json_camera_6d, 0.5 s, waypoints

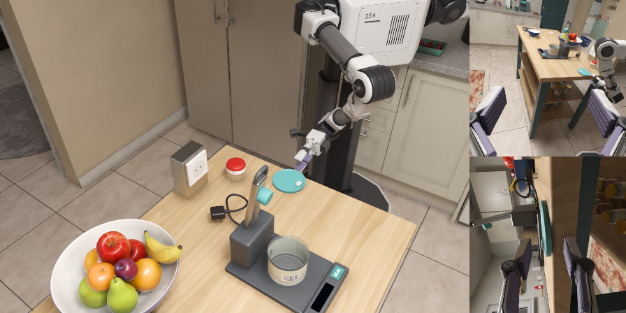R 212 20 1316, -58 62 -53, 11 70 70, 40. L 927 -270 1090, -82 47 -31, -56 -62 54, 96. Camera 868, -4 -77 -63
{"right": {"position": [0.212, 0.020, 1.316], "rotation": [-0.808, -0.351, 0.473, 0.107, 0.703, 0.703], "gripper": 0.040}, "left": {"position": [0.927, -0.270, 1.090], "rotation": [-0.061, -0.621, -0.781, -0.564, -0.624, 0.541], "gripper": 0.096}}

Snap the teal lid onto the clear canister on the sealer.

{"right": {"position": [0.198, 0.013, 1.277], "rotation": [-0.800, -0.362, 0.479, 0.197, 0.596, 0.778], "gripper": 0.006}, "left": {"position": [0.927, -0.270, 1.090], "rotation": [-0.062, -0.622, -0.781, -0.564, -0.623, 0.541], "gripper": 0.096}}
